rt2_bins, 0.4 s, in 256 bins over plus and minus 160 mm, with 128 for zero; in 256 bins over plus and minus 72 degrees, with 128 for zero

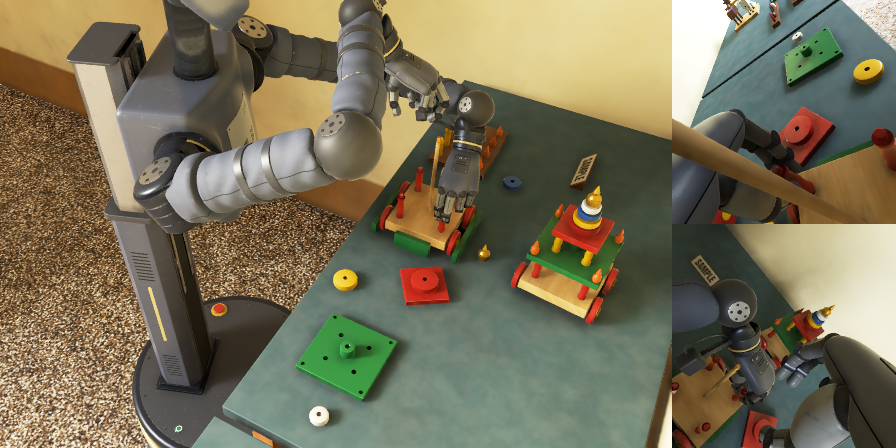R 437 62 340, 0 0 -100, 100 0 0, 48, tips 15 16 124, 23 78 125, 6 79 125, -10 40 66, -21 39 59. L 519 43 104, -4 -11 -99, 15 98 -12, 5, tips 15 -36 124, 24 -56 125, 6 -55 125, -10 -43 56, -22 -41 51. Base. Camera 447 -990 1101, -10 69 -71, 99 15 0

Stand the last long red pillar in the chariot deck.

0 128 128 128 128 128 128 128 128 128 128 128 128 128 128 128 128 128 128 128 128 128 128 128 128 122 128 128 128 255 128 128 128 128 128 128 128 128 128 128 128 128 128 128 128 128 128 128
